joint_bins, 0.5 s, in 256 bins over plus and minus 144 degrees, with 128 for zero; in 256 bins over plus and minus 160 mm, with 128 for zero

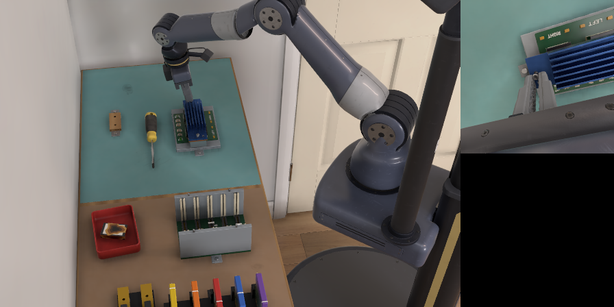R joints -5 58 53 -6 77 -35, 626 23 64, -14 -12 -98, -66 75 0, 8. Torso joints 482. Base. Camera -256 1214 1245, 38 -61 -69, -85 -53 0

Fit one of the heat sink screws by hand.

128 128 128 128 128 128 13 128 128 128 128
